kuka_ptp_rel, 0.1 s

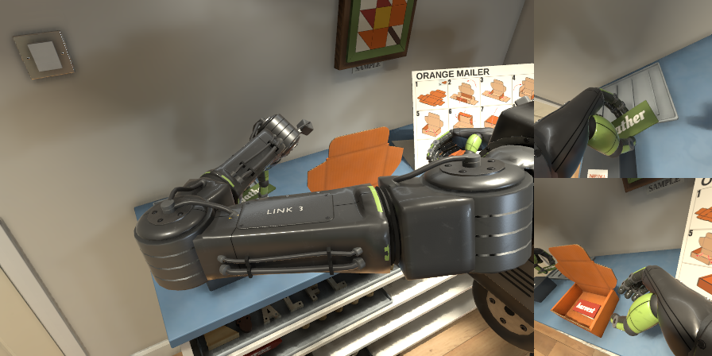R joints 4 82 -33 132 69 -13 62, 364 -167 141, -2 81 -58, 100 3 0, 37, tips 15 21 124, 21 72 126, 3 72 126, -12 72 122, -27 75 109. L joints 70 62 -78 117 43 -78 77, 491 289 121, 0 0 -100, -94 -33 0, 40, tips 15 -19 124, 24 -74 125, 7 -74 125, -10 -42 56, -22 -42 51. Torso joints 381. Base. Camera -116 514 620, 75 -33 -58, -42 -90 -4

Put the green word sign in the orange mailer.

R: GRIP(36.9)
L: PTP_REL {A1 -1.00, A2 1.02, A3 -0.23, A4 4.24, A5 -0.73, A6 1.57, A7 -1.27}
L: GRIP(25.2)
